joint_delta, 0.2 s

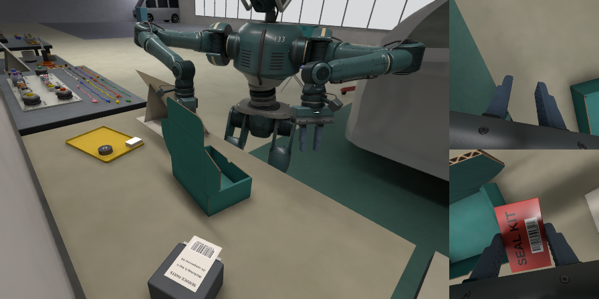R joints 103 48 -113 113 -91 72 -72, 432 -198 158, 7 1 -100, -69 -72 -5, 54. L joints 101 51 -103 108 -99 83 -95, 482 244 203, 20 12 -97, 46 -89 -2, 32. Torso joints 429. Base. Camera 1157 215 554, -81 -28 -51, -35 94 3

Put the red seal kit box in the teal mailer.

R473399513448482495532497 B500500500
